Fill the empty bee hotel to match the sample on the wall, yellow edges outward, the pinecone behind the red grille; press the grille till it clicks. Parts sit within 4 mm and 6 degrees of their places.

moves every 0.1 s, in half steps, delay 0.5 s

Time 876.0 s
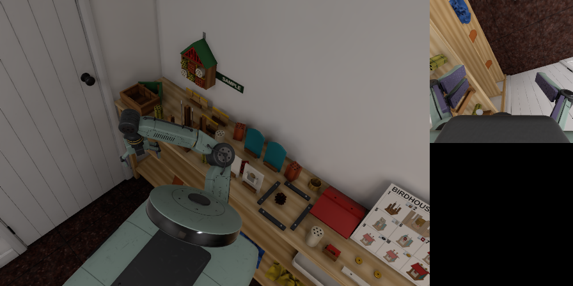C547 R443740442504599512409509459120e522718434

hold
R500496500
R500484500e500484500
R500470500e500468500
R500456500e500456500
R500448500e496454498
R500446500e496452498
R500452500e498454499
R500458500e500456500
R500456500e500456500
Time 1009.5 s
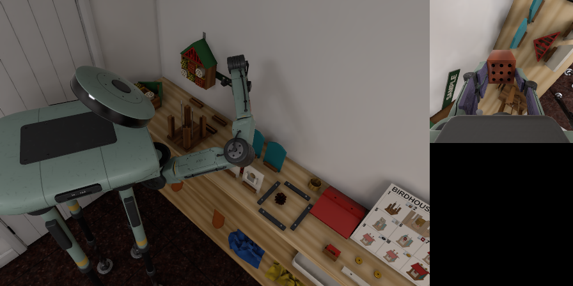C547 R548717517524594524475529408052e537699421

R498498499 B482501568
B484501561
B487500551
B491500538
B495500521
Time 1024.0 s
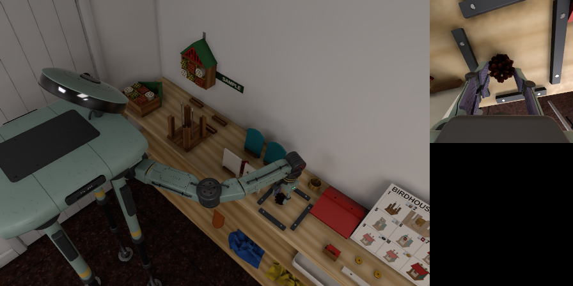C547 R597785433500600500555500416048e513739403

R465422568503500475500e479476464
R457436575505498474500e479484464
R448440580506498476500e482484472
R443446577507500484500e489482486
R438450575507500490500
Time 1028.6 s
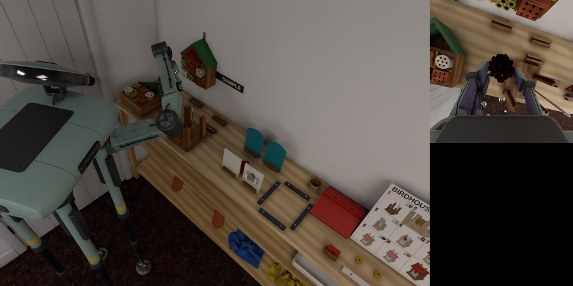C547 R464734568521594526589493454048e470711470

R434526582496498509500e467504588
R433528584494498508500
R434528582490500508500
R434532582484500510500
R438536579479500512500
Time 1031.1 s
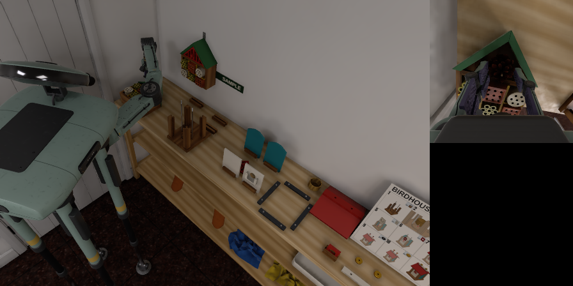C547 R424770618500600500589500454048e441725531

R500530500
R500518500
R500506500
hold
hold
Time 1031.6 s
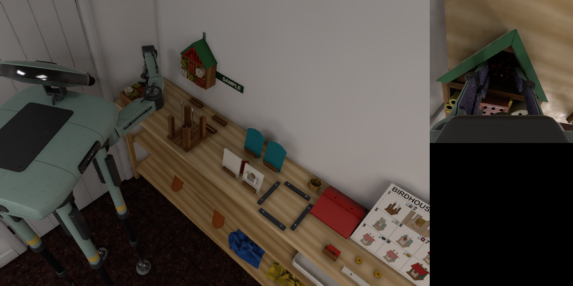C547 R424781618500600500589500453048e442729530

R500502500500500500510
R500502500500500500508
hold
hold
hold
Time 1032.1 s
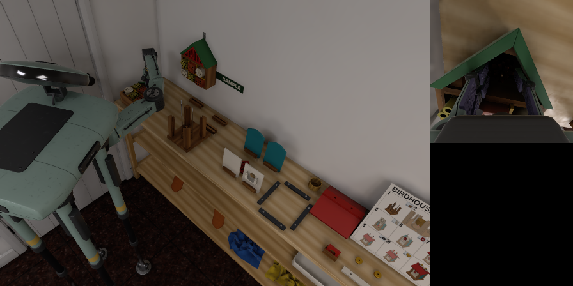C547 R424783618500600500589500453048e443731530

hold
R500486500
R500468500
R500438500
R505418498
R520414489505496498500e507454485
R540420479509492495483e526456466
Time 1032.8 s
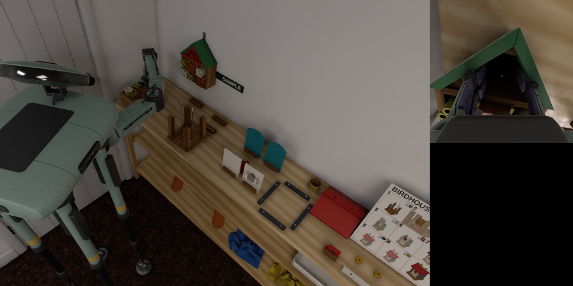C547 R424784618500600500589500454055e443731530

R566440462515488491500e556464435
R587468449519486487500
R601488442520484485500
R602496441520484485500
R600502440518484484500e563506399
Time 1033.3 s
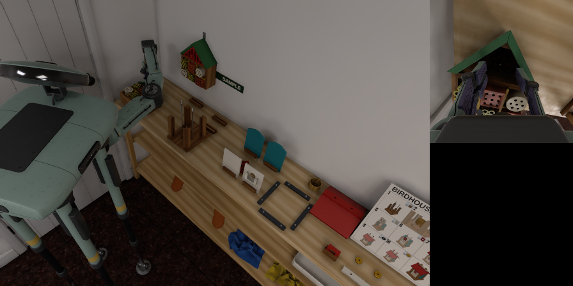C547 R425769617501600501589500454056e442724529

R597504441514484484500e551504402
R601504438509484484500e542504403
R600504440507484485500e533510412
R598504439501486487500e526510419
R597504436499486488500e520508428
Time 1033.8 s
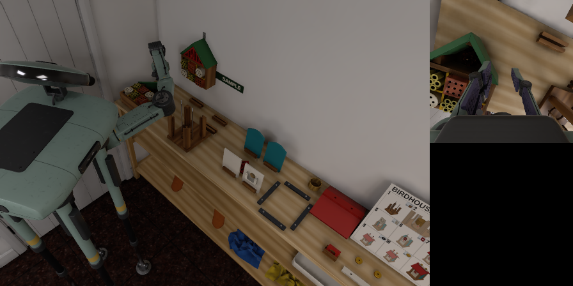C547 R447760605511598519594496465039e460720507

R598504434494488489500e515506432
R596506434492488488500e511506441
R594508433492488490500e508502444
R594508428490486489500
R590506427490486489500
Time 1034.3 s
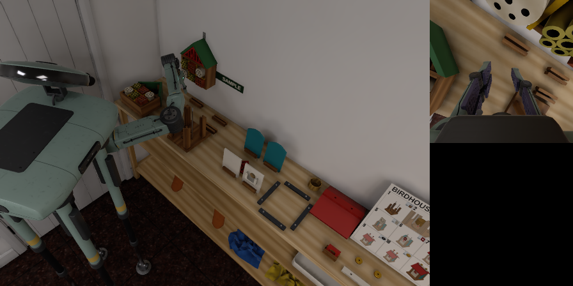C547 R472761589520594529597486478039e470722483

R587508423490486489500
R584510422489486491500e500502447
R583508419489484491500e498500446
R582508416486484492500e496500450
R576510414488484492500e496506450
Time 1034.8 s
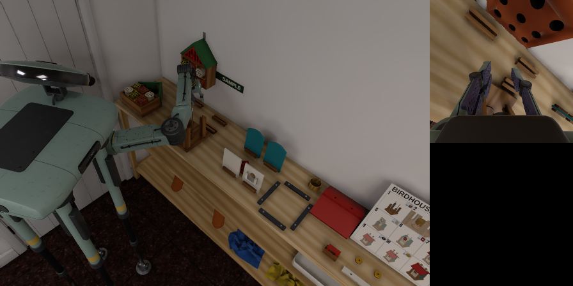C547 R497763572526593526597475491039e473724467

R574512409486484496500e495504454
R569512406487482501500e496506461
R565510404485482504500e495506467
R562512403486482507500e495504472
R557510403484484510500
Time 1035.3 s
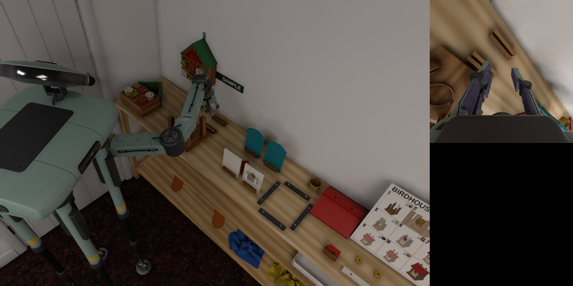C547 R519765551531593521594467508039e473725453

R552510399485484513500
R551512398486482516500
R549516397485482518500
R549520397485482519500e505500524
R545528402487482518500e506502529
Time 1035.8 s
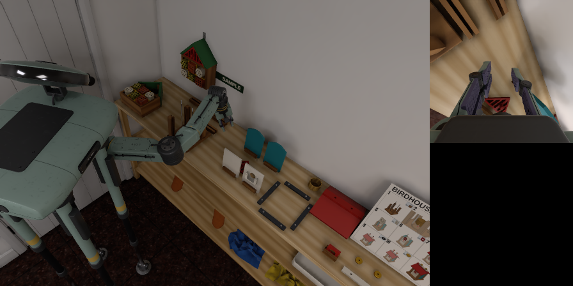C547 R537768527527595515592470526039e472727443

R539540414490484517500e509510539
R532550429492488514500e509518539
R521548459492492507500
R510536483
R503520497
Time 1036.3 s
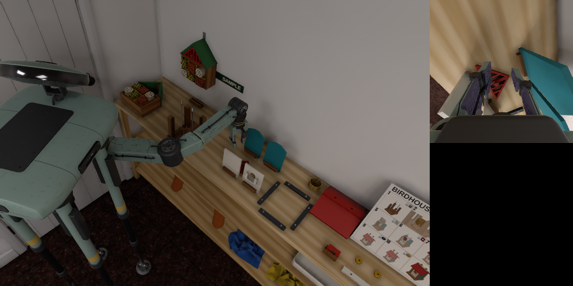C547 R550772500510599506589488544039e472728444

R501508498
R500500500500500500500
hold
hold
R499510502500500500488
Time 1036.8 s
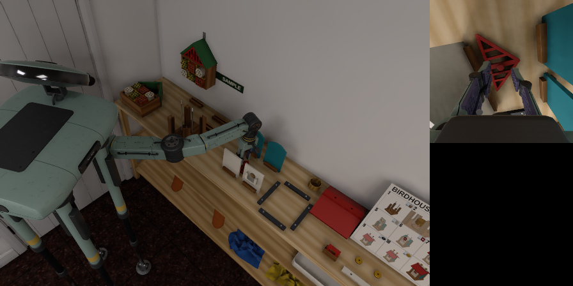C547 R557782485499600500585501553039e474732452

R500520500
R500532500
R500536500
R500534500501500498500
R500526500
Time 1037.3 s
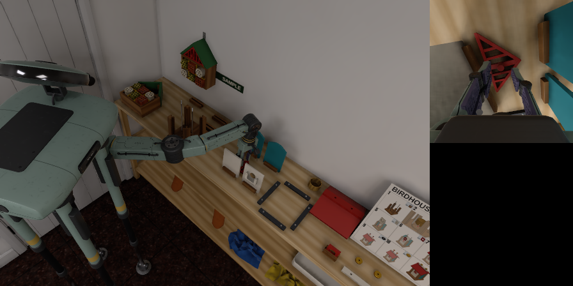C547 R557783484499600500585501552039e474732451

R500512500
R500504500
hold
R500500500500500500474
hold
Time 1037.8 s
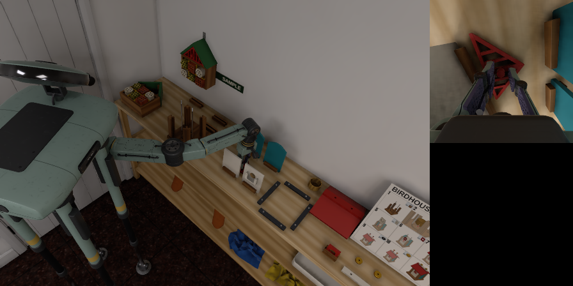C547 R557790485500600500585500552027e474736450

hold
hold
hold
hold
hold
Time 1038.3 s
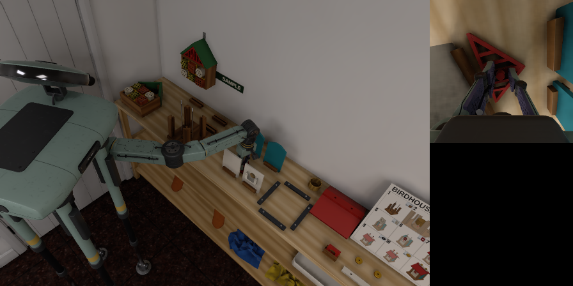C547 R557792485500600500585500552020e474737449

hold
hold
hold
R499502497
hold
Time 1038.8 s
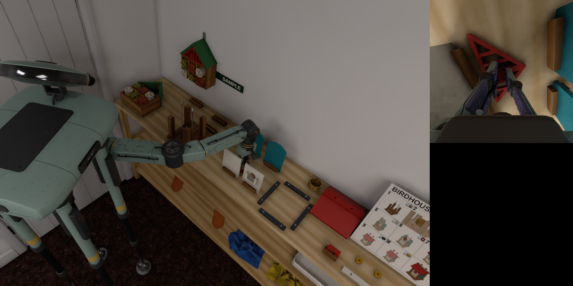C547 R557792485500600500585500552014e474737449

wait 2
R500488500
R498472504
R492446518502500496500e495466491
R480430535503500493500e493460477
R467428558506500487500
R456438579508498482500
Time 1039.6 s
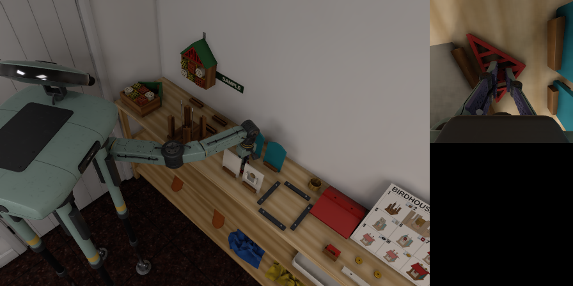C547 R557792484500600500585500552013e474737448

R448454591510498478500
R446464596512500479500
R442472599511500481500e492486483
R442476599510500483500
R439478595511500485500
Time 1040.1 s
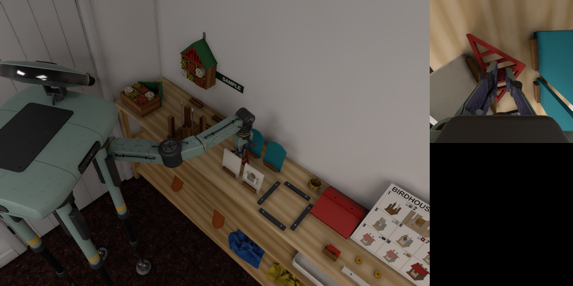C547 R552777493508600503585492552013e473730444

R437478595510498487500
R435480596510498492500e506492527
R434482593510498493500e506484536
R432486592508500497500
R427486592508498501500
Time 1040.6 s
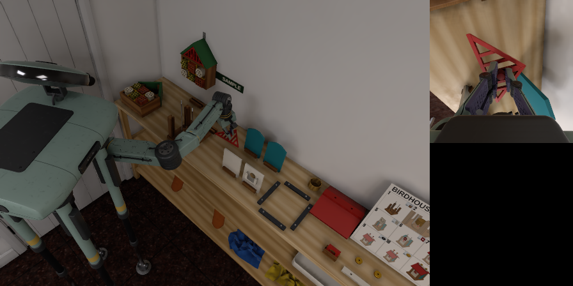C547 R537769518526596511581472551013e471727438

R426486590507498503500
R423488588506498505500e505490557
R423490584506498505500e503488556
R416492585506498505500e500488557
R413494581506498507500e500494559
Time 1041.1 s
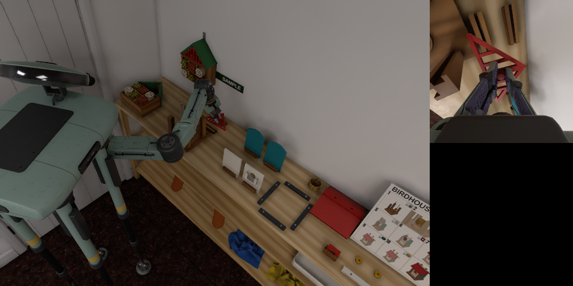C547 R518764545532593520579463549013e472724448

R414492578506498507500e498496558
R412492574506498507500e495496559
R408494572506498507500e492494560
R407494570504498506500e490496566
R405494569503498508500e487494569
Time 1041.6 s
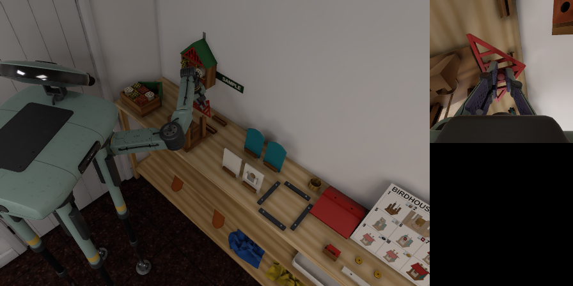C547 R499761565528593524580463548013e473722460

R406496567499498508500e481492575
R409496566496498509500e475494583
R407498565493500510500e469492589
R404498566489500510500e458492597
R404498566483500512500e447490603
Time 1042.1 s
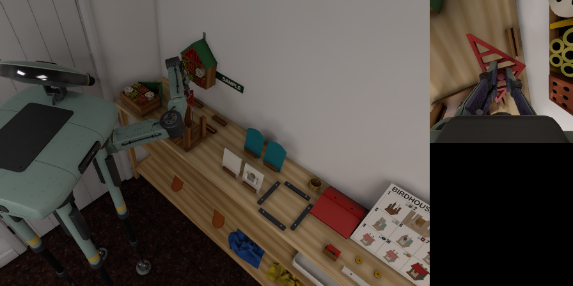C547 R473759586521593529581467548013e471720480

R402498566481500513500e435494609
R402504566479500512500e425500609
R408514562479500512500e417508605
R418532555481500513500e422516590
R435546543485500509500
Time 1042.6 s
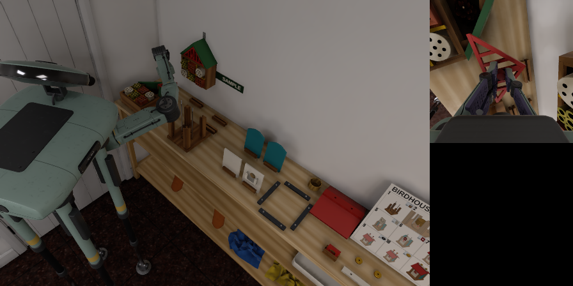C547 R451759601513597522583477550013e464718499

R460544526491500505500
R483536512
R498520504
hold
hold
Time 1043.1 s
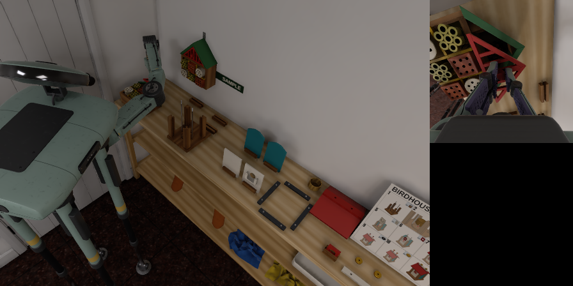C547 R428763616501600503585497553013e444719526

hold
R498502499499498502500
R498504499
R498508499
R500510500
R502510501
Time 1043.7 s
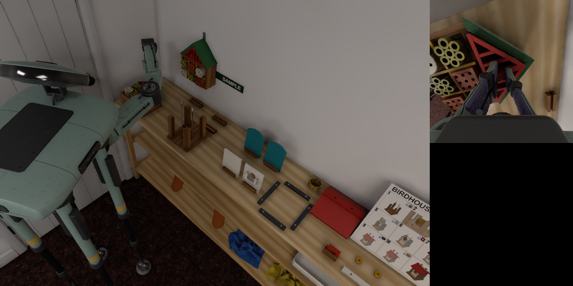C547 R424769619500600500585500553013e440723531

R504506502
R503506503
R502510501
R500516500
R498518499
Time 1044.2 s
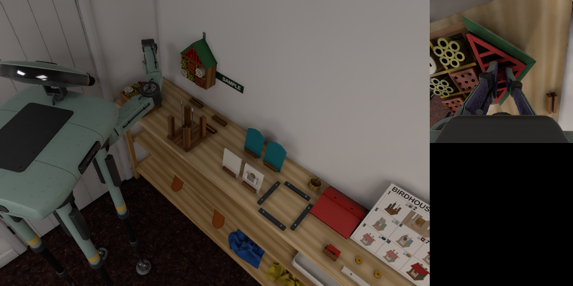C547 R424771619500600500585500553013e440724531

R498520499
R498526499
R500528500
hold
hold
